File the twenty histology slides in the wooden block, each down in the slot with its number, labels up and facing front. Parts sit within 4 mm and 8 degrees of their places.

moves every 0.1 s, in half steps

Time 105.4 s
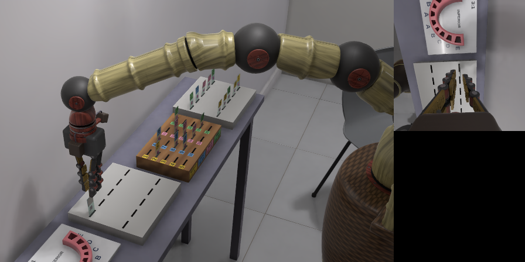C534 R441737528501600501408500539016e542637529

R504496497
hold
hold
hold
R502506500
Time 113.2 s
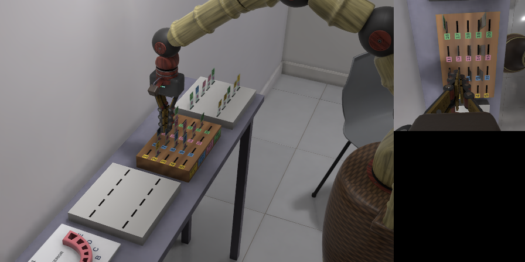C534 R487741605500600500592500461000e567613568

R502508500
R502508500
R504506499
R504504499
R504502499
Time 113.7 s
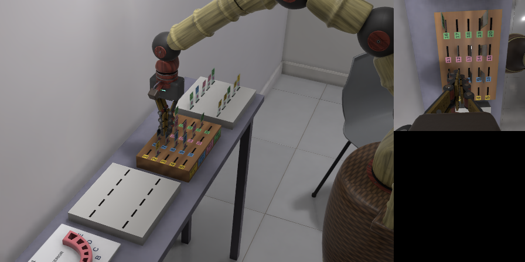C534 R487744605500600500592500461000e566615568

hold
hold
R502498502500500500510
hold
hold
hold
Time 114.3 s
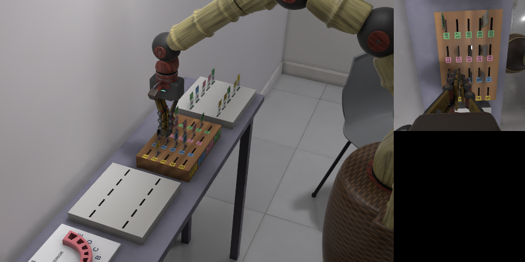C534 R487744605500600500592500461006e566615568

hold
hold
R504490499
R504482499
R506462499
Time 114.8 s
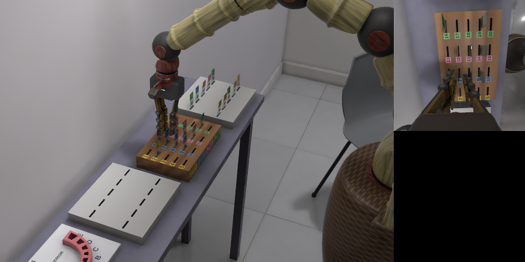C534 R487743605500600500592500461016e567614568

R509438496
R522426490
R541436482
R552458476
R554480475
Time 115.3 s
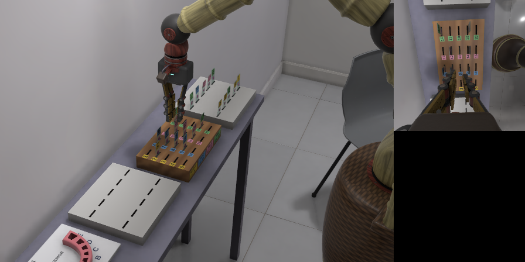C534 R493729602499600500592501461016e576602563

R545494481
R528496489
R513496495
hold
hold
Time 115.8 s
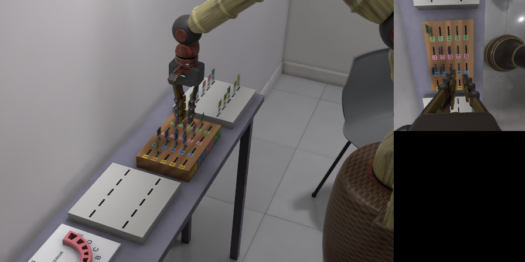C534 R501728599500600500592500461016e580599562

R504496499
hold
hold
hold
B505499500
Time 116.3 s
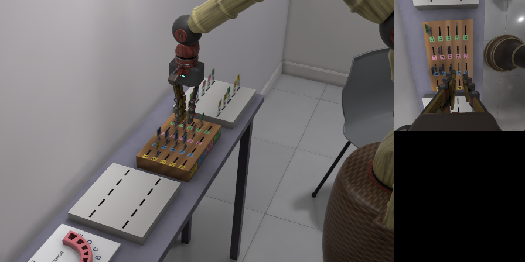C534 R501728598500600500592500461016e580599562

B513497500
B521495500
B526493500
B529492500
B529493500
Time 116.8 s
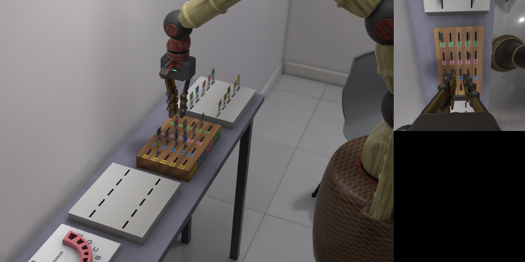C534 R494728608500600500592500461016e573599571

B526494500
B520495500
B512497500
hold
hold
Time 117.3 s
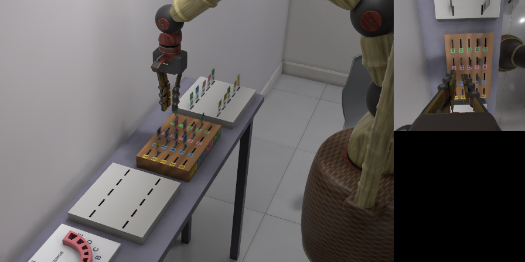C534 R489728616500600500592500461016e568599578

hold
hold
hold
hold
hold
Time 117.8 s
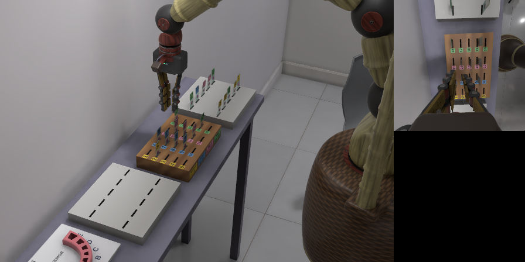C534 R489728615500600500592500461016e568599578

hold
R509496504
R519496515
R542496539
R564496561
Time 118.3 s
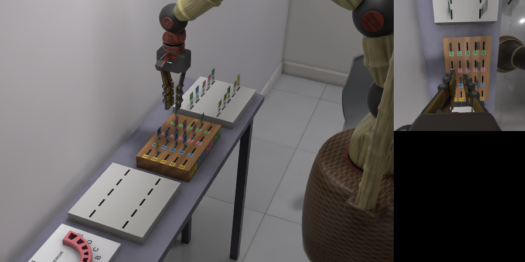C534 R493728619500600500592500461016e570598580

R584496578
R596498586
R598502589
R596508588
R588520579
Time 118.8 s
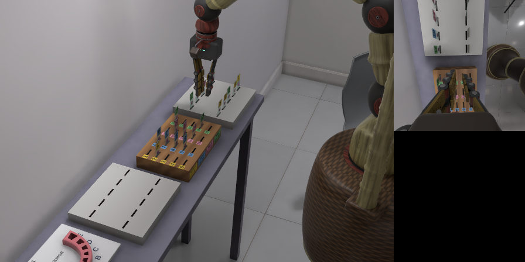C534 R517729642499600499592500461016e582595590

R574530567
R549526544
R526514521502502498500
R509504506
hold
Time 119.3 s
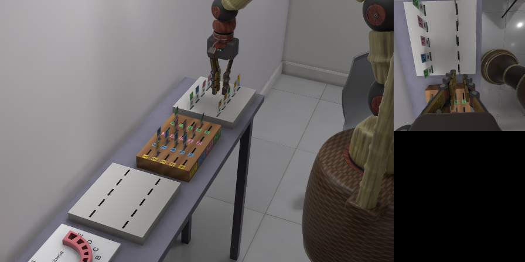C534 R529734653500600500592500460016e585597596

R502496498
hold
R502500500
R502510502
R502520502
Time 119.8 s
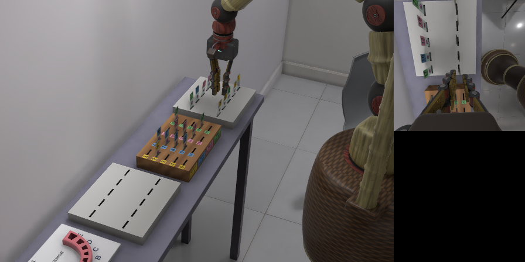C534 R529736653500600500592500460016e585598596

R502532502500502500500
R502538500
R502532500
R502518500500500502500
R504508499
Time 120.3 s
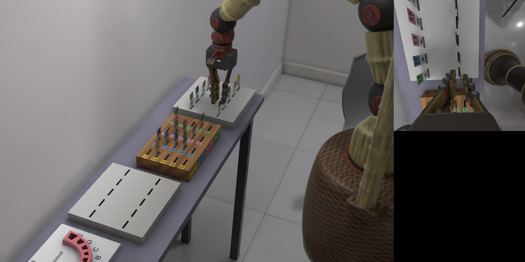C534 R528744653500600500591500459016e582602599

hold
hold
hold
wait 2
R500496498
hold
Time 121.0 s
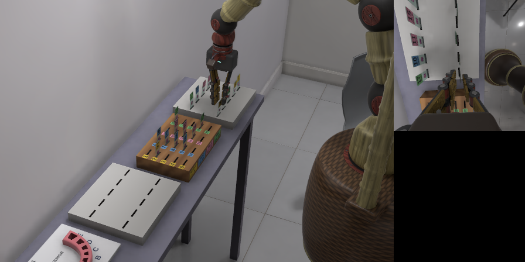C534 R528745653500600500591500459016e582602599

hold
R502498500
hold
R502498500500500500484
R502496500
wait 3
